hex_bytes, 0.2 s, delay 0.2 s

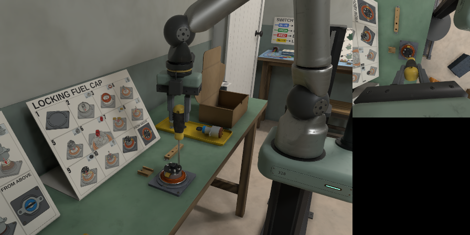R 10 304 695, 1 100 2, 97 0 -26, 31. Base. Camera 1327, 0 40 91, 100 -1 0

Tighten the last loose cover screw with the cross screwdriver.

8057F58017EA802D64FFB800800800
